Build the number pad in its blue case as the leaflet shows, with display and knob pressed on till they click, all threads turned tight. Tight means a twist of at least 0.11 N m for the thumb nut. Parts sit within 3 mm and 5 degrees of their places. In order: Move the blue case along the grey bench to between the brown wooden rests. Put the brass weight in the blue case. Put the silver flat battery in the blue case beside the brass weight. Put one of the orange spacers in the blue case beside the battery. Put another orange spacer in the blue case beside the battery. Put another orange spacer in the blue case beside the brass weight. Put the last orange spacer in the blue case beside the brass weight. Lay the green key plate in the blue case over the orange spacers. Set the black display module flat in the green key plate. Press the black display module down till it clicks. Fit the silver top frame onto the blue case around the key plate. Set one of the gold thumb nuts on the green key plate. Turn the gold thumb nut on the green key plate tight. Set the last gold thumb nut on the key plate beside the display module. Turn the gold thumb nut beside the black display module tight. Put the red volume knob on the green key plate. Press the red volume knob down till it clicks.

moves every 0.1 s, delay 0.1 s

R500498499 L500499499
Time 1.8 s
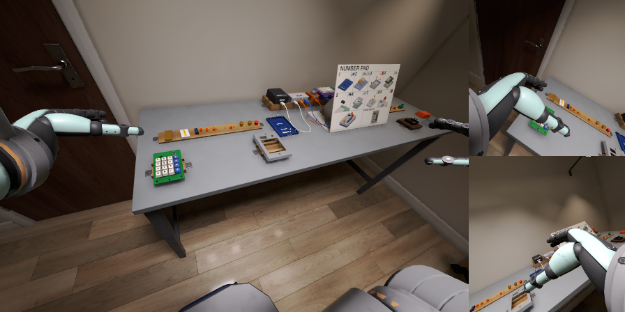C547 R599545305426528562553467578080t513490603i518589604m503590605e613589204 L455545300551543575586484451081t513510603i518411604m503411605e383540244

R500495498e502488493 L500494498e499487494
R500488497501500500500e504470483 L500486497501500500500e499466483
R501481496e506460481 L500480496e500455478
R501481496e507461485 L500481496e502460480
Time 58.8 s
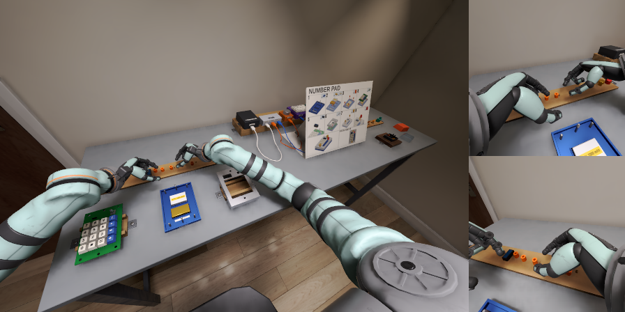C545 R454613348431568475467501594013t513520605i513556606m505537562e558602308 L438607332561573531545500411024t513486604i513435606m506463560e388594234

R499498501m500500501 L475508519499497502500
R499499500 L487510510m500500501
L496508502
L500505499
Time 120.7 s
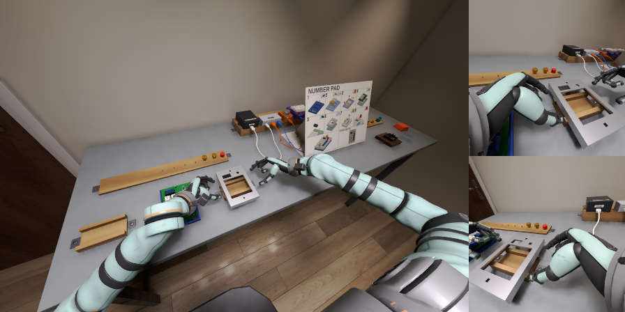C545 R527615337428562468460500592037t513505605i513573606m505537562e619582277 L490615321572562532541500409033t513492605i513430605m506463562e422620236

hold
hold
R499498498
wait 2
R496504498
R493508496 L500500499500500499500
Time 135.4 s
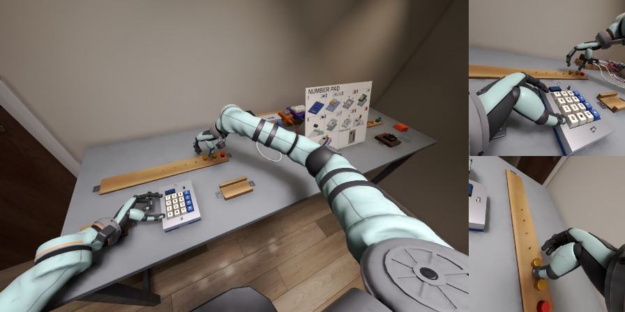C545 R477613361498600497408500538034t513515604i520562606m505562605e564577321 L450618306580550534539500408038t516495605i515427606m506463561e391610204

hold
R500499500501500500500
R501499500
hold
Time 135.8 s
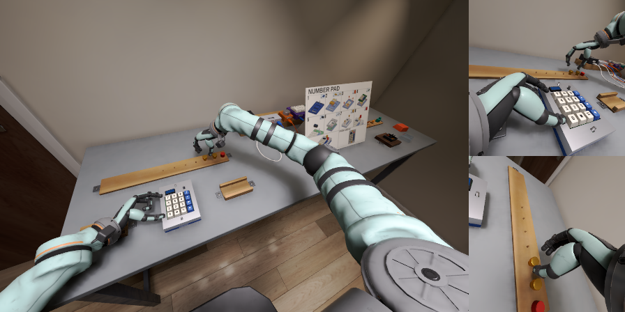C545 R476613362500600500407500537032t513517605i520562606m505562605e563577322 L450618306580550534539500408038t516495605i515427606m506463561e391610204

hold
R500506500
R501513499
R501513499
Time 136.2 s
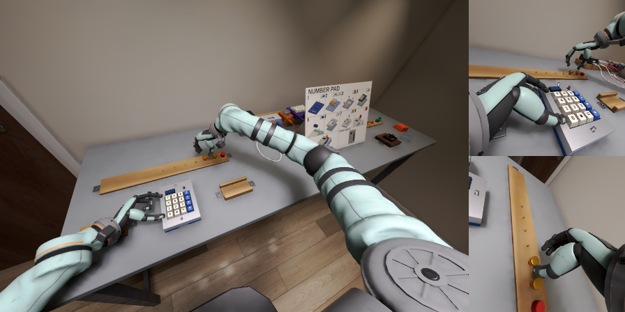C545 R477615362500600500407500537032t513517605i520562606m505562605e563578321 L450618306580550534539500408038t516495605i515427606m506463561e391610205

R501510500
R501506500
R500502499
R500500499
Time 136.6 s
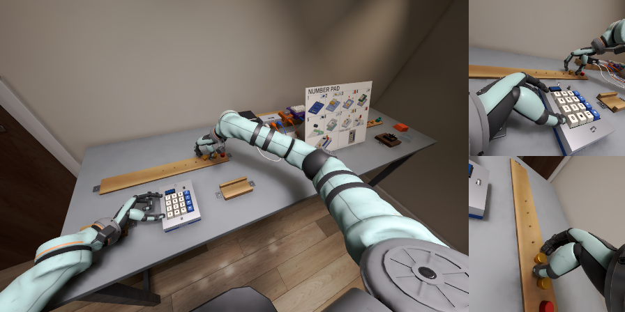C545 R477619362500600500407500537032t513517605i520562606m505562605e563580321 L450618306580550534539500408038t516495605i515427606m506463561e391610204

R500500500
hold
hold
hold
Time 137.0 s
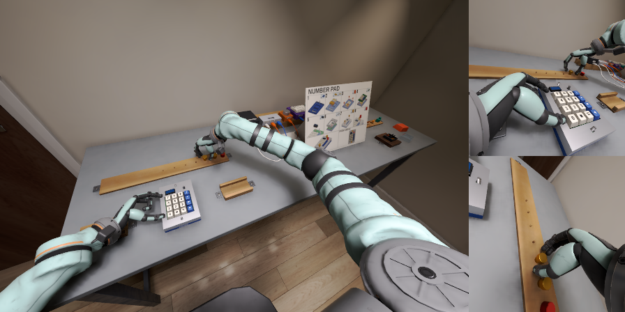C545 R477620362500600500407500537032t513517605i520562606m505562605e563580320 L450618306580550534539500408038t516495605i515427606m506463561e391610204

Rt500505500i500493500m500494500
Rt500511500i500489500m500489500
Rt500504499i500497499m500498499
Rt500501500i500497500m500499500
Rt500503500i500496500m500496500
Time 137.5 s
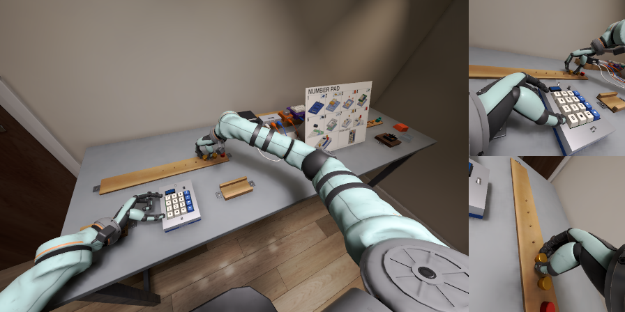C545 R477620362500600500407500537020t513523604i520555605m505556605e563580320 L450618306580550534539500408038t516495605i515427606m506463561e391610204

Rt500503500m500496500
Rt500504500m500495500
Rt500502499i500497499m500500499
Rt500505499i500497499m500499499
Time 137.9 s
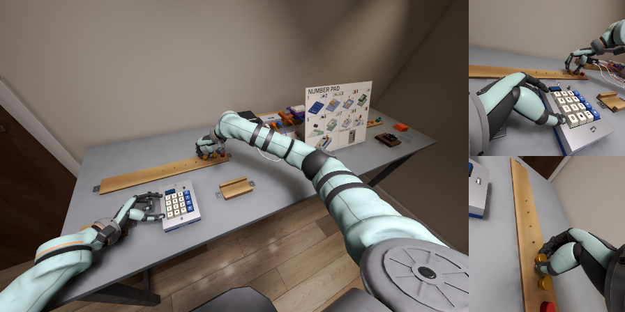C545 R477620362500600500407500537015t513524605i520552606m505552605e563580320 L450618306580550534539500408038t516495605i515427606m506463561e391610204

hold
R501496499t501506499i499496499m500497500
R501492499
R500487499501499500500
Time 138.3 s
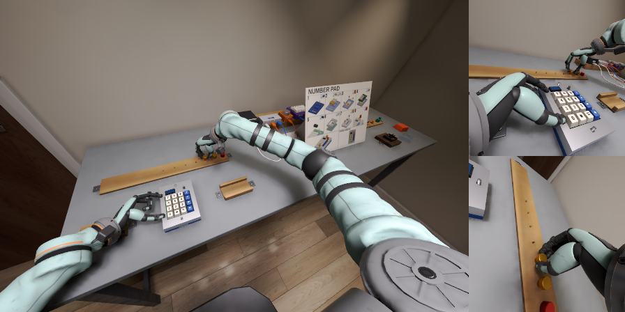C545 R477619362500600500407500537014t512525604i520552606m505552605e563580321 L450618306580550534539500408038t516495605i515427606m506463561e391610204

R500484497501496500500m500498499
R499485488500487500500
R498490474499474500500t501505499m500499499
R496494465499464500500e494506499
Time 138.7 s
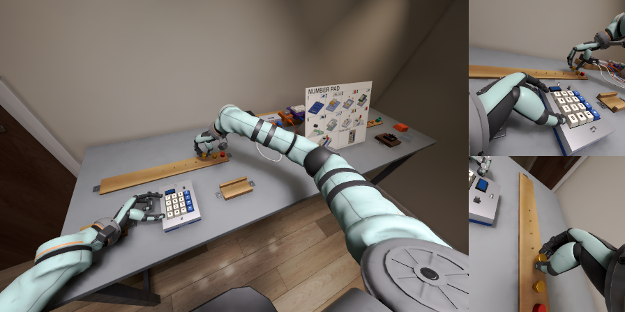C545 R476613356500600500401500516014t513525605i520551606m505551605e564577321 L450618306580550534539500408038t516495605i515427606m506463561e391610204

R495495462499460500500
R496496461499459500500t501506499
R496496461499458500500m500498499
R495495461499458500500
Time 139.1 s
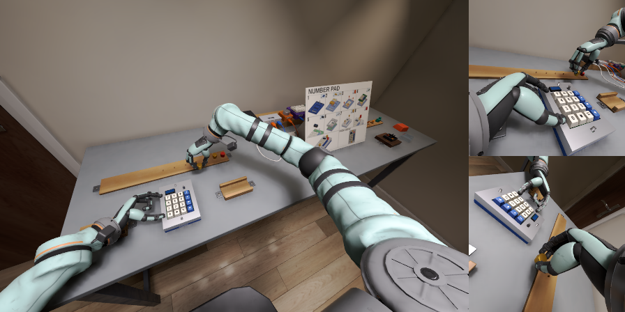C545 R474611339500600500410500456014t513525605i520552606m505552605e558579321 L450618306580550534539500408038t516495605i515427606m506463561e391610204

R495495460499459500500t501506498
R495495460499459500500
R496496461500458499500
R496495461500458499500
